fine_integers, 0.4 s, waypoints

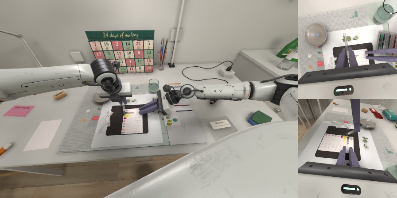R 447 -112 26, 30 77 -56, 93 -36 0, 14. L 509 -32 71, 32 -11 -94, -32 -95 0, 12. Base. Head -22 49. Camera 142 -30 483, 61 -25 -75, -38 -92 0
44660,-11180,2646,-19693,-13555,-10425,1418,50876,-3174,7091,29984,-4950,5268,1157,0,0,0,-3912,8513

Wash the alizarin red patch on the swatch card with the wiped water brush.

44583,-11212,2400,-19799,-13612,-10259,1418,49631,-6669,7096,29998,-4960,5191,904,-52,10,-1,-3881,8443
